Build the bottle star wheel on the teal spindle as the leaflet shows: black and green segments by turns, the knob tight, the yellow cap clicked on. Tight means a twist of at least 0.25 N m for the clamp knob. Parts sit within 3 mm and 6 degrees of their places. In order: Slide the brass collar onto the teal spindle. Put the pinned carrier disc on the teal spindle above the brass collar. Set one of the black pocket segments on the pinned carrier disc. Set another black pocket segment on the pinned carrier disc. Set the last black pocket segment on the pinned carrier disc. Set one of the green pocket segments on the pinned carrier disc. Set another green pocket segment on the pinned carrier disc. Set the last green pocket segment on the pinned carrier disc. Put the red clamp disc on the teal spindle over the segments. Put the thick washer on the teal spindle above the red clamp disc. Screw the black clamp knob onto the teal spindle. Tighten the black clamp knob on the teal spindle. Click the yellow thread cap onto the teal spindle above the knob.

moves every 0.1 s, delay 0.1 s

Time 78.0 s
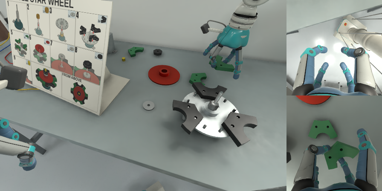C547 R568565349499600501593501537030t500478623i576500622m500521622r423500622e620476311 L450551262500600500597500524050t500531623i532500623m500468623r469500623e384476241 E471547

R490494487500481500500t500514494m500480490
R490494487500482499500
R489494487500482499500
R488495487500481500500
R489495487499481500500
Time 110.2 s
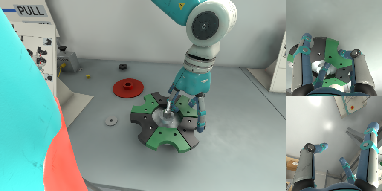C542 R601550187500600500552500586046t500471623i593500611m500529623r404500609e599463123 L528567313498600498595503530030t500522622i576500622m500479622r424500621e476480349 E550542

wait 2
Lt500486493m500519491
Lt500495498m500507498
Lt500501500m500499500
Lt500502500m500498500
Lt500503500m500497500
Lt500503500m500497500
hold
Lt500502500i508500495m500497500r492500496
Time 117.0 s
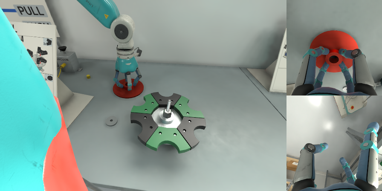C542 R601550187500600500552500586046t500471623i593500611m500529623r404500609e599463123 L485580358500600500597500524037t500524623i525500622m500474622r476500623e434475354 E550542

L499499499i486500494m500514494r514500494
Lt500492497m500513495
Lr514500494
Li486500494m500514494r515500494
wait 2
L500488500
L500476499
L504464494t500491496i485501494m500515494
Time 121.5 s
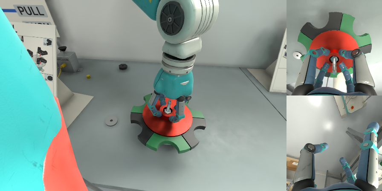C542 R601550187500600500552500586046t500471623i593500611m500529623r404500609e599463123 L516563306500600500595500532033t500523622i524500622m500476622r477500622e468479352 E550542

Lt500501500i501500500m500499500r499500500
Lt500502500i502500500m500498500r498500500
Lt500503500i503500500m500497500r497500500
Lt500504500i503500500m500496500r496500500
L500499500t500505500i505500500m500495500r494500500
Lt500505501i505500501m500495501r495500501
Lr496500501
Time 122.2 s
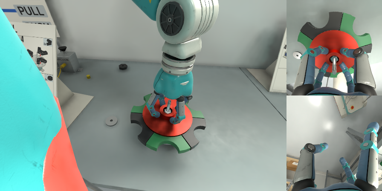C542 R601550187500600500552500586046t500471623i593500611m500529623r404500609e599463123 L516563306500600500595500531046t500530622i529500622m500470622r471500622e469479352 E550542

hold
Lt500501500
Lt500501500i501500500r499500500
hold
Lm500499500
L499497499
L499489499e501491501
L500479500
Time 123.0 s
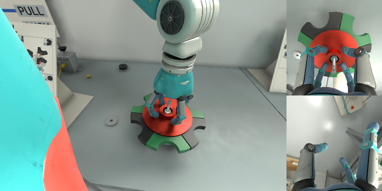C542 R601550187500600500552500586046t500471623i593500611m500529623r404500609e599463123 L516562306500600500595500532052t500532623i533500623m500467623r468500623e469479352 E550542

L500467500
L496459500
L482468503
L469482505
L470492505
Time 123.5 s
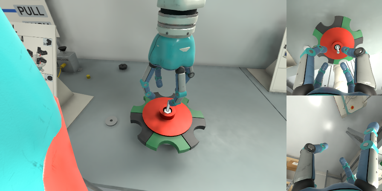C542 R601550187500600500552500586046t500471623i593500611m500529623r404500609e599463123 L511546307500600500595500531052t500533623i533500623m500467623r468500623e464468354 E550542

L479496504
L490499501
L497499500
L499499500
hold
hold
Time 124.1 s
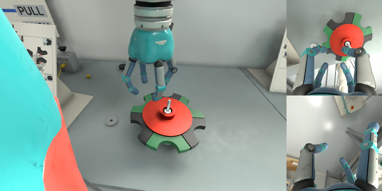C542 R601550187500600500552500586046t500471623i593500611m500529623r404500609e599463123 L503545308500600500595500531052t500533623i533500623m500467623r468500623e454465355 E550542

hold
Lt500502501i503500501m500498501r496500501
Lt500512503i516500503m500489503r486500502
Lt500526503i539500500m500474503r464500501
Lt500531500i550500491m500466500r445500488
Lt500526497i543500486m500471497r453500484
Lt500515497i525500488
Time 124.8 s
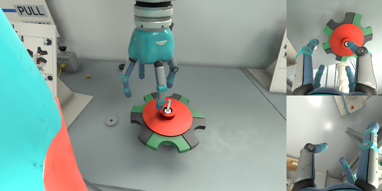C542 R601550187500600500552500586046t500471623i593500611m500529623r404500609e599463123 L503545308500600500595500531098t500556627i566500625m500445627r434500625e454465355 E550542

Lt500509498i512500493r487500491
Li509500493r494500495
Lt500501500r497500497
Le505491499
Le510480498
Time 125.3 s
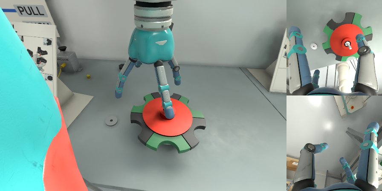C542 R601550187500600500552500586046t500471623i593500611m500529623r404500609e599463123 L503545308500600500595500531126t500573623i595500610m500428623r405500610e454465355 E550542

Lr498500498e514475496
Lr498500498e515474495
Lr498500498e515475494
Lr498500498e517475492
Lr498500498e519473490
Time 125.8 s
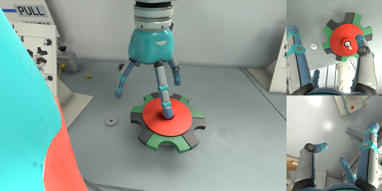C542 R601550187500600500552500586046t500471623i593500611m500529623r404500609e599463123 L503545308500600500595500531126t500572624i596500608m500428623r408500612e461453353 E550542

Lr498500498e519474489
Le518476488
Le513484491
Lr496500497
hold
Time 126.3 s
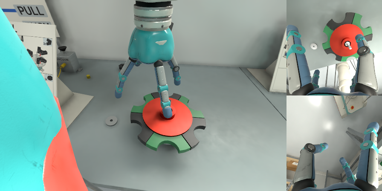C542 R601550187500600500552500586046t500471623i593500611m500529623r404500609e599463123 L503545308500600500595500532126t500572624i596500608m500428623r410500614e470440347 E550542

hold
L495503507500499500500t500493500m500508500r495500496e489507506
L488508515t500488500m500512500e477514511
L479515523500498500500m500511500e465521514
L472521527501498500500t500491499m500511499e454528515
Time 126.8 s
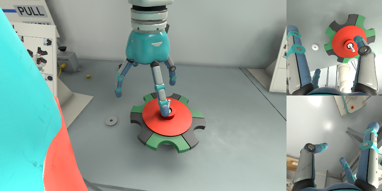C542 R601550187500600500552500586046t500471623i593500611m500529623r404500609e599463123 L501547311500600499595500532117t500566624i596500608m500435624r405500610e466443350 E550542

L465525522501497500500t500494500m500511500e453530511
L460526512501497500500t500495500m500511500
L461527495500498500500t500495500m500512500
L464530483500498500500t500493499m500512497e477536503
L473534483500497500500t500492500m500512494
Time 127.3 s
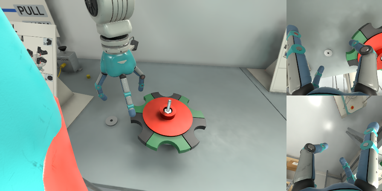C542 R601549187500600500552500586046t500471623i593500611m500529623r404500609e600463123 L483561319500600500593500537090t500555624i596500608m500451623r405500610e445457355 E550542

L482537489t500492500m500513490
L491531494500498499500t500492499m500508492
L497521497t500492497
L499510499t500491494m500503497
Lt500490491m500502498
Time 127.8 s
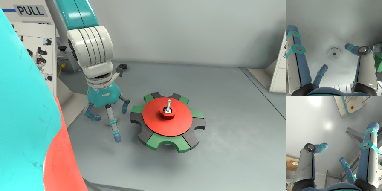C542 R601550187500600500552500586046t500471623i593500611m500529623r404500609e599463123 L474578314500600500591500541061t500542622i596500608m500468613r405500610e441475355 E550542

Lt500491494m500502499r499500499
Lt500493499i498500501m500509496r501500500
L500499500t500501500i500500499m500500499r499500499
L500500500t500500496i501500499m500498500
L500506500t500499497i501500499m500499500
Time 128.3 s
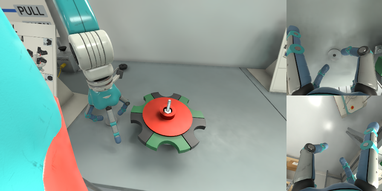C542 R601550187500600500552500586046t500471623i593500611m500529623r404500609e599463123 L474579314501600500591500541043t500530615i595500609m500474610r407500611e442475355 E550542

L500512499t500497499i499500501m500506498r499500499e508510499
L500514499t500500499i500500501m500499501r498500498
L500513500r497500497
L500507500t500501499r497500497
Lr498500498
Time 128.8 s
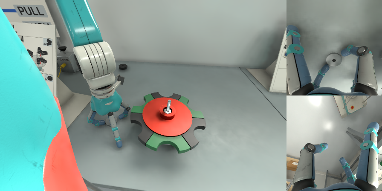C542 R601550187500600500552500586046t500471623i593500611m500529623r404500609e599463123 L474585314501600500591500541044t500530611i596500608m500472611r407500611e444480355 E550542

Lt500493501m500508501r497500498
Lt500490501m500509501
Lt500494501m500504501
Lt500502501m500499501
Lt500501499i499500501m500503499r501500500
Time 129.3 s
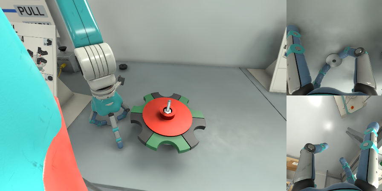C542 R601550187500600500552500586046t500471623i593500611m500529623r404500609e599463123 L475586314501600500591499541033t500523611i596500609m500477611r404500609e444480355 E550542

Lt500498498i495500504m500506497r505500504
L499501500m500505498r505500504
Lt500496499i495500504m500505498r505500504
Li495500504r505500504
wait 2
L499497500
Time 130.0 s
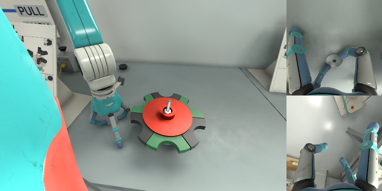C542 R601550187500600500552500586046t500471623i593500611m500529623r404500609e599463123 L474586314501600500591499541032t500524610i593500611m500478610r407500611e444480355 E550542

L499494500
L499489500i495500504m500506498r505500504
L501483500t500497499i494500504r506500504
L504471499e501479501
L510460497t500496499i494500504m500506498r506500504
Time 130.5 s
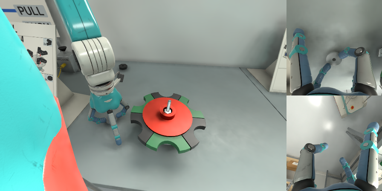C542 R601550187500600500552500586046t500471623i593500611m500529623r404500609e599463123 L474581314501600500591499541030t500523610i588500615m500479610r413500615e443477355 E550542

L520458496500498501500t500496498i494500503r506500503
L530461494i495500503r506500503
L536464493500498500500
L538467492500497500500t500495498i496500502m500507497r505500502e530481498
L541472491500497500500e536483496
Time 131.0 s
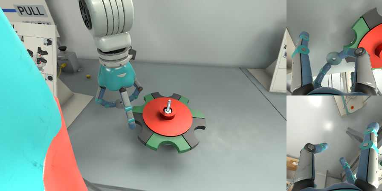C542 R601550187500600500552500586046t500471623i593500611m500529623r404500609e599463123 L487561311500600500590500543030t500522611i580500620m500479611r421500620e449463355 E550542

L544477491500498500500e538488494
L544483491500498500500e537492493
L541489492500498500500e536495491
L531494494500498500500
L520497495
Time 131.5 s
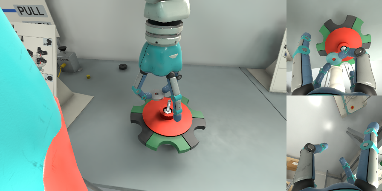C542 R601550187500600500552500586046t500471623i593500611m500529623r404500609e599463123 L510550307500600500588500547030t500522611i577500621m500479611r425500621e469457352 E550542

L510498497500499499500i498500500
hold
hold
hold
hold
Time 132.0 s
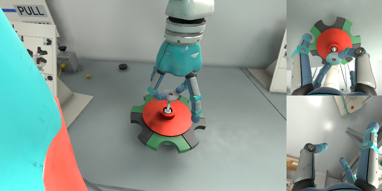C542 R601550187500600500552500586046t500471623i593500611m500529623r404500609e599463123 L516550306500600500587500548030t500522611i575500622m500479611r425500621e474457350 E550542

L499499500
hold
L499499500
hold
L499499500
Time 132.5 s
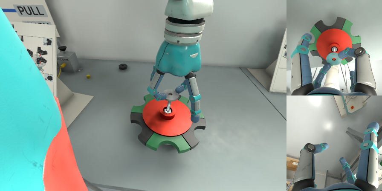C542 R601550187500600500552500586046t500471623i593500611m500529623r404500609e599463123 L516550306500600500588500548030t500522611i575500622m500479611r425500621e474457350 E550542

hold
L499500499
L500504498
L500507498
L500507499
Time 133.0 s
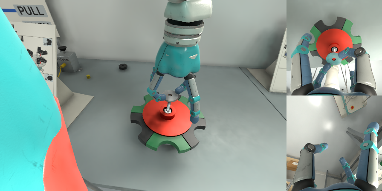C542 R601550187500600500552500586046t500471623i593500611m500529623r404500609e599463123 L516551306500600500588500548030t500522611i575500621m500479611r425500621e474458350 E550542

L500506500
L500508500
L499510499
L499513499
L500514500
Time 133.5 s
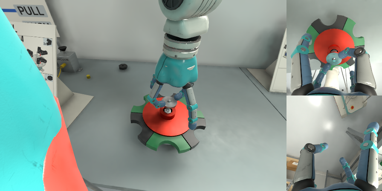C542 R601550187500600500552500586046t500471623i593500611m500529623r404500609e599463123 L516556305500600500588500548030t500522611i575500621m500479611r425500621e475462350 E550542

L500512500
L499508499
L499503500
L499500500
hold
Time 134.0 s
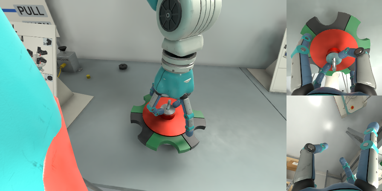C542 R601550187500600500552500586046t500471623i593500611m500529623r404500609e599463123 L516562305500600500588500548030t500522611i575500621m500479611r425500621e476467350 E550542

hold
Lt500498499m500504498
Lt500500499m500500501
Lt500502500m500498500
Lt500503500m500497500
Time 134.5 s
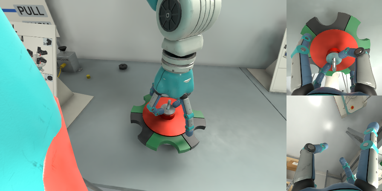C542 R601550187500600500552500586046t500471623i593500611m500529623r404500609e599463123 L516562305500600500588500548030t500522611i575500621m500479611r425500621e476467350 E550542

Lt500504500m500495500
Lt500507500i510500495m500492500r491500495
Lt500505500i513500493r488500494
Li516500491r485500491
hold
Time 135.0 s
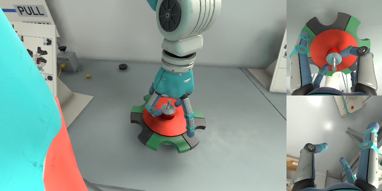C542 R601550187500600500552500586046t500471623i593500611m500529623r404500609e599463123 L516562305500600500588500548044t500529611i582500618m500472612r418500618e476467350 E550542

Li508500494r492500494
Li505500496r494500496
Lr496500497
Lr497500498
hold
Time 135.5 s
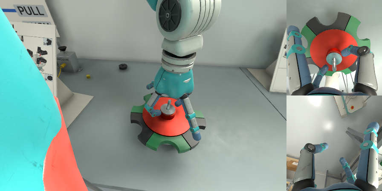C542 R601550187500600500552500586046t500471623i593500611m500529623r404500609e599463123 L516562305500600500587500548047t500530611i596500609m500470612r405500610e476467350 E550542

hold
hold
L500493500
L500483500
L498472503e494476501
L495463508e486470502
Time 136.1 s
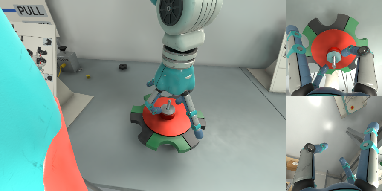C542 R601550187500600500552500586046t500471623i593500611m500529623r404500609e599463123 L516559306500600500587500548047t500530611i596500609m500470612r404500608e475465350 E550542

L490467521e471472506
L482482536
L478493545
L478496547
L482496539
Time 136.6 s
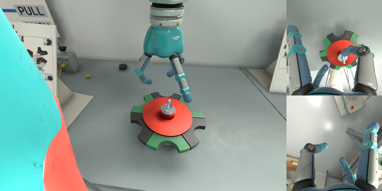C542 R601550187500600500552500586046t500471623i593500611m500529623r404500609e599463123 L509546320501600500588499548047t500530611i596500609m500470612r404500608e458453353 E550542

L487496527
L492497516
hold
hold
hold
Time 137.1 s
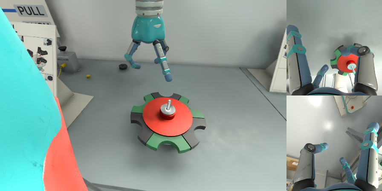C542 R601550187500600500552500586046t500471623i593500611m500529623r404500609e600463123 L503545333500600500588500548047t500530611i596500609m500470612r404500608e446451354 E550542

hold
hold
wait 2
Lt500502501i499500500m500498501r501500501
Lt500510508i494500505m500489508r507500505
Lt500524513i486500510m500474513r515500511
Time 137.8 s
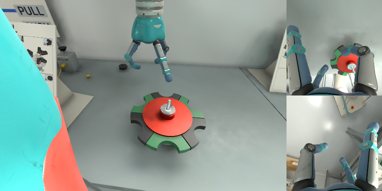C542 R601550187500600500552500586046t500471623i593500611m500529623r404500609e599463123 L503545333500600500588500548049t500531612i595500610m500469612r404500609e446451354 E550542

Lt500532510i481500512m500467510r520500512
Lt500528504i482500510m500472504r517500509
Lt500519500m500481500r511500506
Lt500511499m500490499
hold
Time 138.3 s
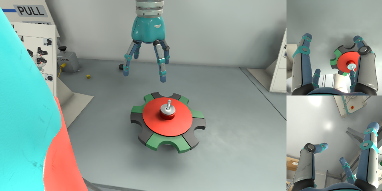C542 R601550187500600500552500586046t500471623i593500611m500529623r404500609e599463123 L503545333500600500588500548126t500570624i574500623m500430624r425500622e446451354 E550542

hold
L496502507500497500500t500490500i491500500m500508500r509500500
L492506516500492500500t500488500i487500500m500512500r513500500e492500500
L487510526500487500500t500489499i489500499m500510499
L484513533500484500500t500492499i489500499m500509499r509500499
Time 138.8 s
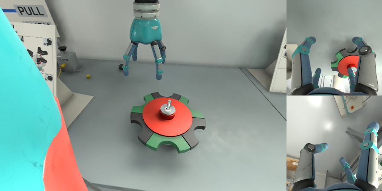C542 R601550187500600500552500586046t500471623i593500611m500529623r404500609e599463123 L501547338500600500583500555112t500563624i563500623m500437624r437500624e445452354 E550542

L482516537500482500500t500494500i488500500m500510499r510500499
L482516538500481500500t500495500i487500500m500511500r511500500
L482515538501481500500t500495500i487500500m500512500r512500500
L482515538501481500500t500494500i488500500m500512500r512500500
L482515538500481500500t500493500i488500500m500512500r512500500e495506500
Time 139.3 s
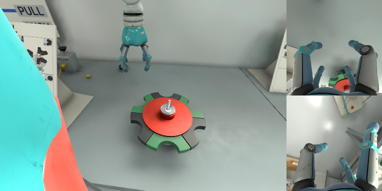C542 R601550187500600500552500586046t500471623i593500611m500529623r404500609e599463123 L492557359500600500559500581088t500553623i545500623m500452623r452500623e437456354 E550542

L482516539500482500500t500492500i495500500m500510500r510500500
L482516538501482500500t500491500i495500500m500505500r505500500
L482515538501481500500t500491500m500504500r504500500
L482515538500481500500t500499500i497500500m500504500r504500500
L482515538500482500500t500496499i491500498m500510498r510500498
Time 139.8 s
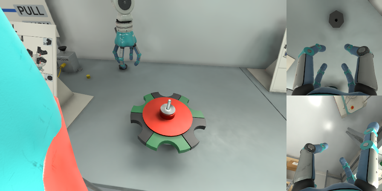C542 R601549187500600500552500586046t500471623i593500611m500529623r404500609e599463123 L482566380500600500527500596064t500541623i536500623m500463623r463500623e436462354 E550542

L483515536501482500500t500497500i499500500m500501500r501500500
L484514533501483500500t500495499i496500499m500504499r504500499
L488510526501487500500t500498500i504500501m500496501r496500501
L492506517501492500500t500498501
L496502508500496499500t500498501
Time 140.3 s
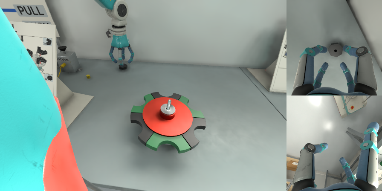C542 R601549187500600500552500586046t500471623i593500611m500529623r404500609e599463123 L475573398500600500498500600057t500537623i533500623m500467623r467500623e439472355 E550542

hold
hold
hold
L500501499501503501500
L500504499501506501500
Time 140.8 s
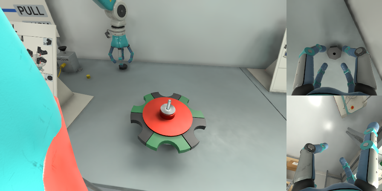C542 R601549187500600500552500586046t500471623i593500611m500529623r404500609e599463123 L474574399500600500496500600057t500535623i536500623m500465623r465500623e439474355 E550542

L500507499500507500500
L500511500500506500500
L500513500500504500500
L500511500
L500506499
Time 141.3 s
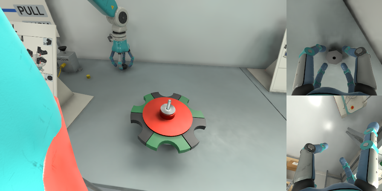C542 R601549187500600500552500586046t500471623i593500611m500529623r404500609e599463123 L474580399500600500506500600057t500535623i536500623m500465623r465500623e441478355 E550542

hold
hold
L499499500t500495500i496500500m500505500r505500500
Lt500487500i488500500m500512500r512500500
Lm500512500r512500500
Lt500494500i490500500m500506500r506500500
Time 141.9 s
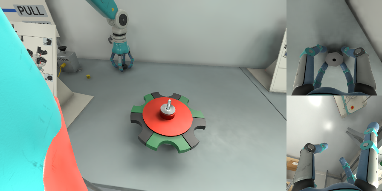C542 R601549187500600500552500586046t500471623i593500611m500529623r404500609e599463123 L474581399500600500506500600048t500530624i532500623m500469623r469500623e442480354 E550542

Lt500499499m500501499r501500499
Lt500489496i488500496m500514495r514500495
Lt500482492i479500490m500525489r525500489
Lt500484493i480500490m500523490r522500490
Li482500491m500521491r520500491
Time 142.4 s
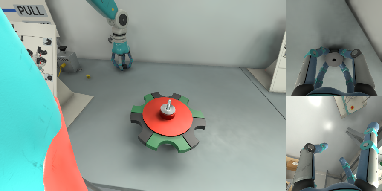C542 R601549187500600500552500586046t500471623i593500611m500529623r404500609e599463123 L474581399500600500506500600037t500524623i525500623m500474623r474500623e442480354 E550542

Lt500486494i483500492m500520492r519500492
hold
L500497499i483500493
L500488499
L501478498
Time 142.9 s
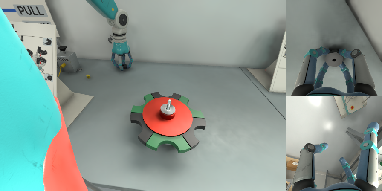C542 R601549187500600500552500586046t500471623i593500611m500529623r404500609e599463123 L474581399500600500506500600037t500524623i525500623m500474623r475500623e442479354 E550542

L506472486500499500500
L512471472
Re500501500 L517474462500498500500e493467499
L519478456i482500492m500521491r520500491
L520479454499498500500
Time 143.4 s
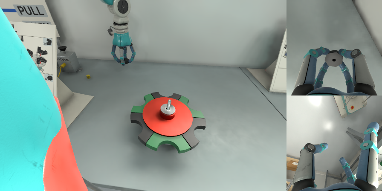C542 R601550187500600500552500586046t500471623i593500611m500529623r404500609e599463123 L479568388500600501504499600037t500524623i525500623m500474623r475500623e437465355 E550542

L520479454499497500500
L520479454t500485493i481500491m499522490r521500490
L521479454500498500500
L521479454500497500500
L521479454e512487499
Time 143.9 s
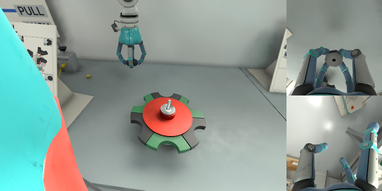C542 R601550187500600500552500586046t500471623i593500611m500529623r404500609e599463123 L490557363500600501501499600037t500524623i525500623m500474623r475500623e437455354 E550542

L521481454499498500500t500484493i480500491m499523490r522500490
L521483453499498500500m499523489
L521486453499497500500i479500490m499523489
L521490452500497500500m499523489
L522493451e538499499
